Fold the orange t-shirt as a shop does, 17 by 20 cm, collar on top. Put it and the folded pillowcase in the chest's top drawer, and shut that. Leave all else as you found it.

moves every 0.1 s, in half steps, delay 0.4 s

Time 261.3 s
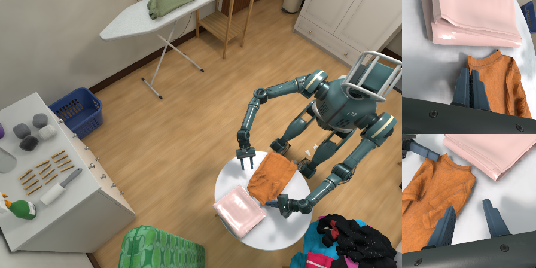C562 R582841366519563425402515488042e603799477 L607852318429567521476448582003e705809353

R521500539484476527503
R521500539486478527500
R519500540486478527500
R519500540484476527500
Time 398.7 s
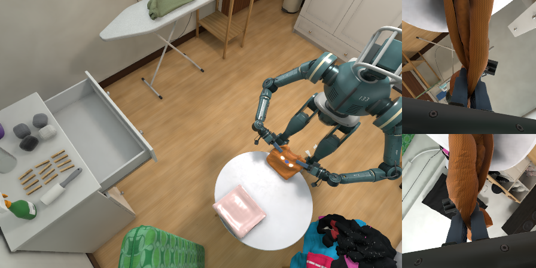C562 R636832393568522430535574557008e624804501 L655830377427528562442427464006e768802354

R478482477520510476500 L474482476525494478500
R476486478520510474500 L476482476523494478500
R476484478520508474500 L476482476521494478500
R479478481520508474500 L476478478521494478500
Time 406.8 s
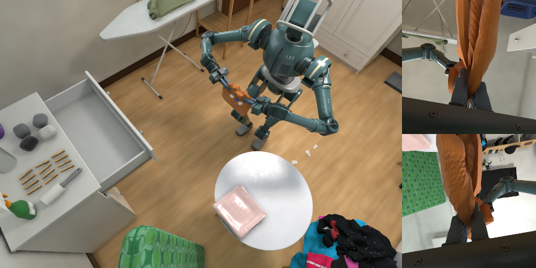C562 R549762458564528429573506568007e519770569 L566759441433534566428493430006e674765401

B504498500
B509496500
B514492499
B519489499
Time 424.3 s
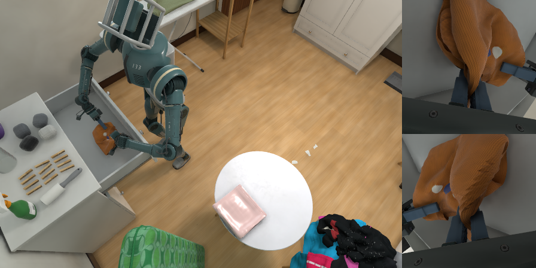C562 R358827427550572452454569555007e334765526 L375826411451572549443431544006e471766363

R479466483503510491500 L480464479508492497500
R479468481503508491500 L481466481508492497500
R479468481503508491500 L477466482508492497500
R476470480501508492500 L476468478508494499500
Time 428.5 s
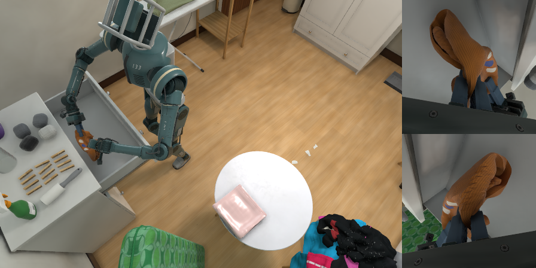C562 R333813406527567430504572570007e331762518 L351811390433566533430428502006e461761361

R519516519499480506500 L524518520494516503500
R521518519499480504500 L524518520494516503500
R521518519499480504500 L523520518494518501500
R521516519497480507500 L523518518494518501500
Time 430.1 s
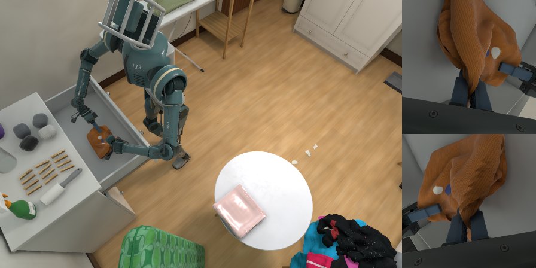C562 R351828421550569447458572555007e335767522 L369827405447569549445427541006e468766364

R512516514499492506500 L514516512494506503500
R510512509499494504500 L511512508496504501500
R505506505 L507506505498504500500
hold
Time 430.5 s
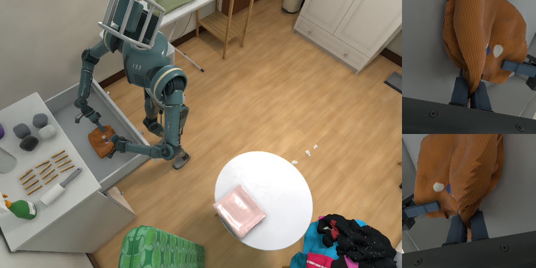C562 R355832425551570450450571549007e336768523 L373832409449570550449429549006e469767365

hold
hold
R497504505500500502500 L497506505498500498500
R495508507503500504511 L492510511497500496513
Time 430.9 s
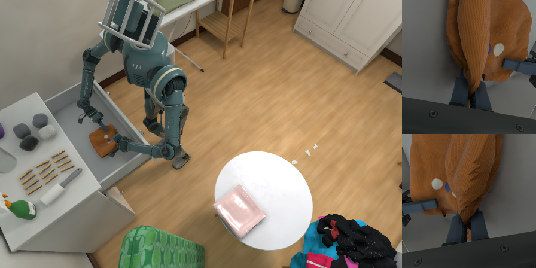C562 R357835427551571452446570546007e336769524 L375835411450571550452429552006e470768365

R501504504 L490504512495500497500
R504496497503500504517 L493496507495500497521
R505492495505500505500 L495492505495500497500
R504492499507500507512 L498492502495500495512
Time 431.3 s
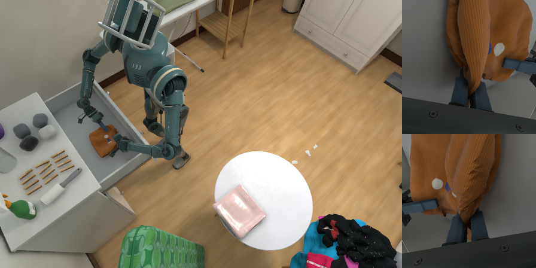C562 R357835427551571452446570546007e336769524 L375835411450571550452429552006e470768366

R497494507508500509500 L503494495492500491500
R490494512508500509507 L510496488490500489507e492484489
R484494517510500511500 L515494481490500489500e498482486
R483492521510500511500 L517492477490498491500e504482485
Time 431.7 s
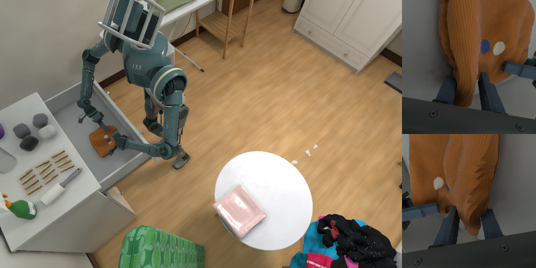C562 R357835427549574454444567548031e336768523 L374835413452574548450433554031e467769366

R480490524510500509500 L520490476490500491500
R480486526507500507500 L522486474493500493500
R480474524505500505500 L520474476495500495500
R481460521505500503503 L519460479495500497503
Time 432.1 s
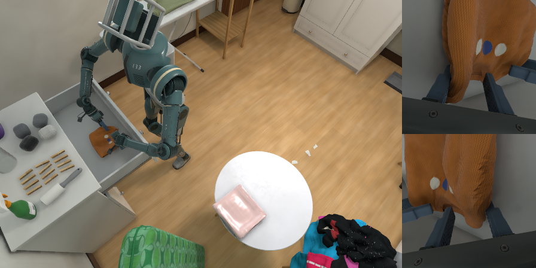C562 R356834429544580458439560552046e334765524 L375834411457580543446440559047e465766364

R484446517 L514446484
R490440512 L510442488500500498500
R495458505 L505458493
hold
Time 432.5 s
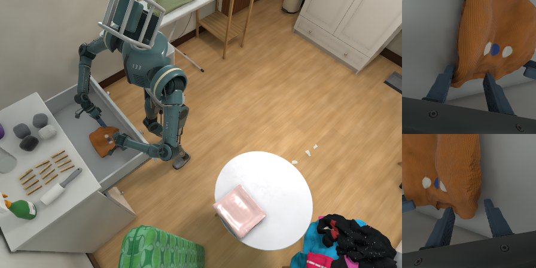C562 R351830435539584463436554555046e332761527 L380830406461584538443446561047e468762361

hold
hold
hold
hold
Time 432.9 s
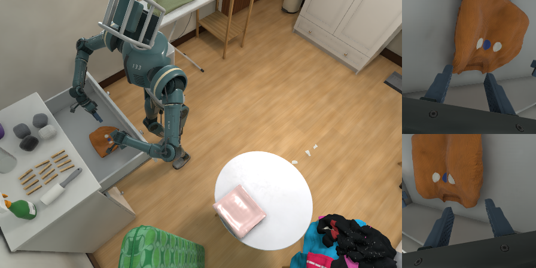C562 R349820437538585464436553556049e329756531 L382820403462585537442447562050e471757358

R506502499504500501500 L502502502499502494500
R510506498512500500500 L502504502500504488500
R517508495518500501500 L503508504499506482500
R521510494524500500500 L503512506498510476500
R523510494526500500500 L503510506497510472500
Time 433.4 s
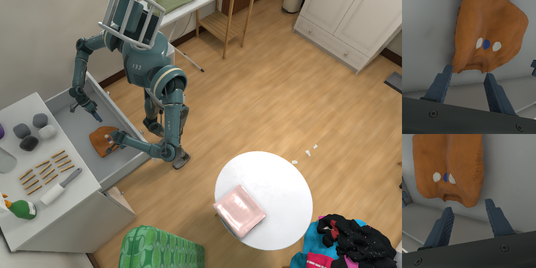C562 R349820437539585464436553556049e329756531 L382820403462585537442447562050e471757358

R523512494528500499500 L503510506499510472500
R525510494529500501500 L505510505499510472500
R525510494527500502500 L505510505498510474500
R522514496522500500500 L503514506498508478500
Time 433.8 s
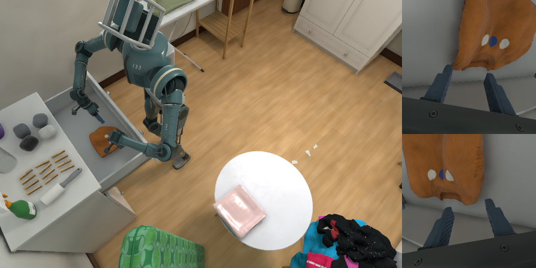C562 R352821436538589475436545562049e329757524 L383821404475589538439455565050e465757358

R520522499518500499500 L503522508499506482500
R516532499 L506532509498504490500
R512540500 L504540510499502496500
R512544502500500500500 L504544512
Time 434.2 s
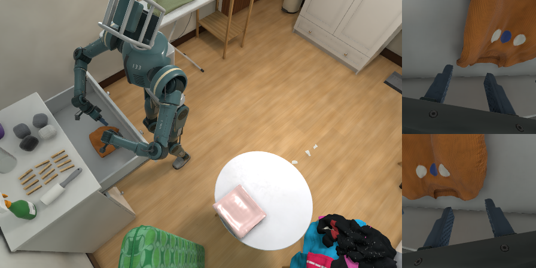C562 R357823435538592493435532570049e329759513 L384823405496592538436468570050e454756360

R511544502 L504542512
R508536501 L504534510
R508524501 L501526508
R504512501
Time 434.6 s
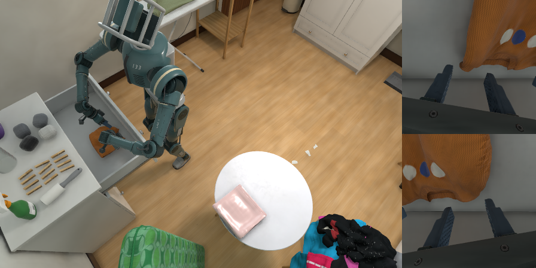C562 R361830435538592501436526572049e330762508 L384830407506592538436474573050e449759363

R500504500 L500504500
hold
R500500500
R500500500500500500478 L500500500500500500478
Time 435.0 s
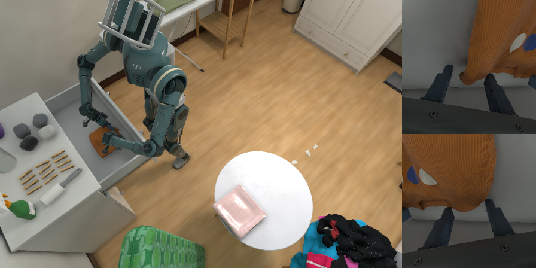C562 R363837435538592501436526572049e333765507 L385837409506592538436474572050e449762365

R500502500 L500502500
R500504500500500500460 L500504500500500500460
R500504500500500500461 L500504500500500500465
R500504500 L500504500
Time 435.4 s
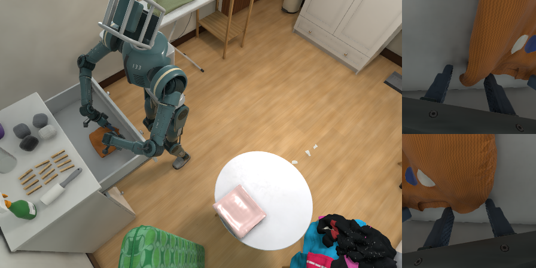C562 R363838435538592501436526572049e333766507 L385838409506592538436474572049e449763365

hold
L500502500
hold
hold
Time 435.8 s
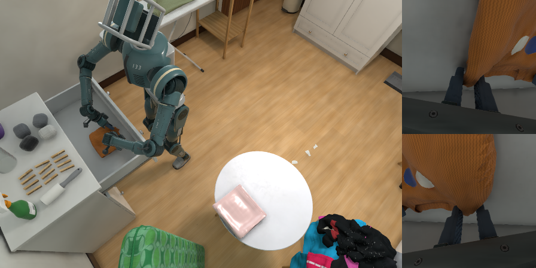C562 R363838435538592501436526572017e333766507 L385838409506592538436474572013e449763365

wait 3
R502498502 L500498502
R505496503 L503496504
R505494505 L505492505
R507492505 L507490507
R509492505 L508492509
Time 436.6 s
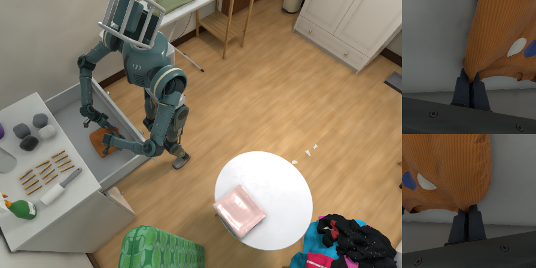C562 R363839435538592501436526572003e333766507 L385839409506592538436474572003e448763366

R511492504 L508494511
R511496506 L508496511
R511500506 L508500513
R511502506 L510502513
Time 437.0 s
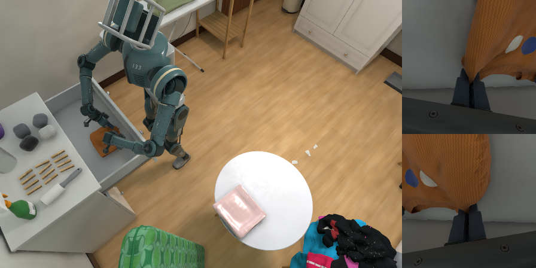C562 R364837436538592501436526572003e333766508 L386837411506592538436474572003e449763365

R511502506 L510502513
R509502507 L508502509
R507500505 L505500505
R504500501 L503500504
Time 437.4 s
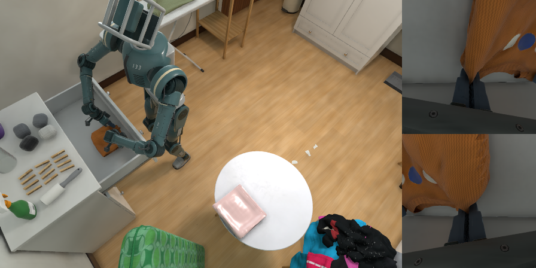C562 R366837437538592501436526572003e333766509 L387836413506592538436474572003e450763365

hold
hold
hold
hold
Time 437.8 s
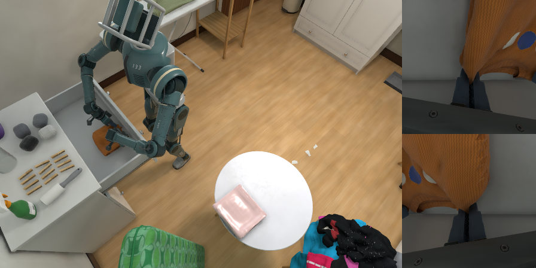C562 R368837438538592501436526572003e333766510 L389837415506592538436474572003e451763365

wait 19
R495498505500500500525 L505498495500500500525
R491498510 L509498490
R493498507
L502500498
R500500500
hold
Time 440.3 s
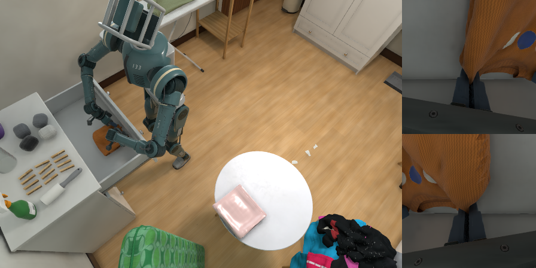C562 R368837439538592501436526572008e333766510 L390837415506592538436474573005e451763365

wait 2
R498492502 L502490498
R498480502500500500505 L501480496500500500505
R494468503 L503468493
R493460505 L505460493
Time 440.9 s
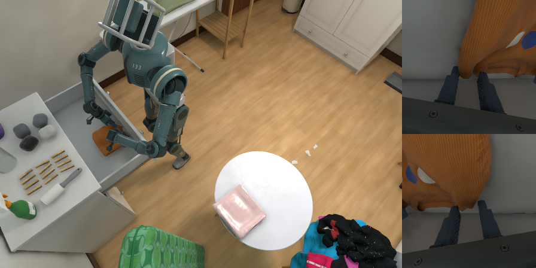C562 R367837440538592501436526572028e333766511 L390837414506592538436474572028e452763364

R491456506 L505456491
R489458506 L502458488
R477470510500500502500 L505470479498500502500
R468482515498500502500e487476520 L506482473
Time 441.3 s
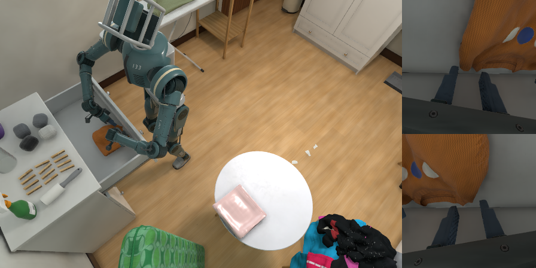C562 R367833440538592501436526572033e332764512 L391833413506592538436474573033e453761363

R462488516496502503500 L505490467496498503500
R458490517496502503500 L504492465497498505500
R458492517497502505500 L504492465497498505500
R458492517497502505500 L505490467
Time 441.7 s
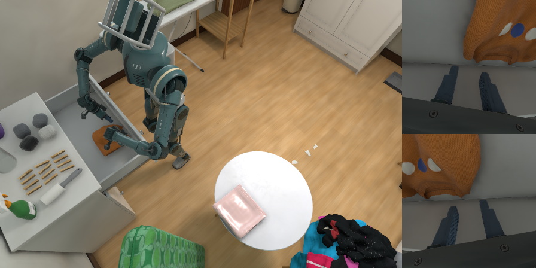C562 R363824442537593501435525572033e329760514 L392824409505593537436474573033e456757360

R458492517497500505500 L504492465496498503500
R460492517497500505500 L504492465497498505500
R468492513 L506494473497500505500e515482490
R477494510498502502500 L503494481e507486493
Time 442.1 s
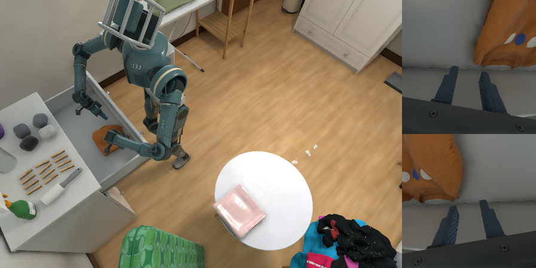C562 R354822446535594498436526572033e327756520 L393822402502594535436474572033e460754357

R487498506 L502498489498500500500
R496500503500500500500
hold
hold
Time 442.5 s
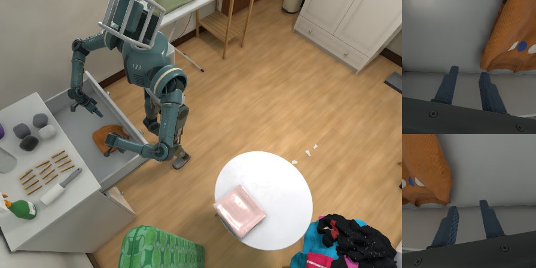C562 R347820449533594495435526572033e326753525 L394820396499594533436474573033e464751355

R497500496500506502500 L498500500500494498500
R497500492502514502503 L494500499498486498503
R494500487505524503500 L492500499497476496500
R491500483507530503500 L490498500495470495505
R491500481505532503500 L490498500495468495500
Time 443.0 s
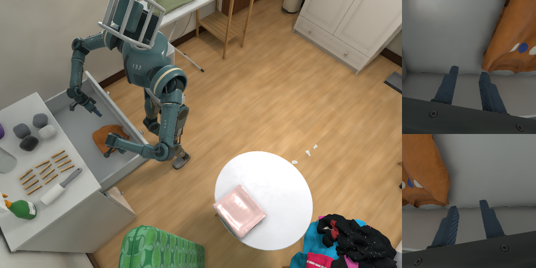C562 R346820449532595495436526572033e326752526 L394820395499595533436474573033e464751355

R489500482505532505505 L488498498495468495508
R489500482507532505500 L489500498495468495500
R489498482507532505500 L489500498495468495500
R491498481505532505500 L490500500495468495500
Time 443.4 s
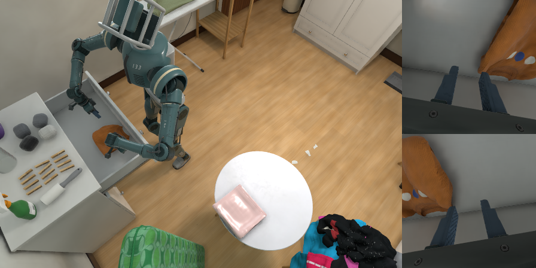C562 R345820447530595494445523580036e326753525 L393820395497595531427477564033e464751355

R491498481505532505504 L490500500495468495504
R491500481505532503500 L490500500495468495500
R491500481507532503500 L489498498493468495500
R489500484507532505500 L489498498493468495500
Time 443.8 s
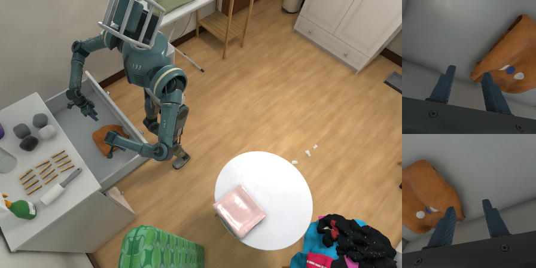C562 R342820443524597491467517593041e326754522 L390820394494596526412483544041e463752356

R489498484505532505505 L491500497495466495505
R492500485505532505500 L491502497495466495500
R492502487507532505500 L493502497495468495500
R494504491507532505500 L496504499495468495500e490500502
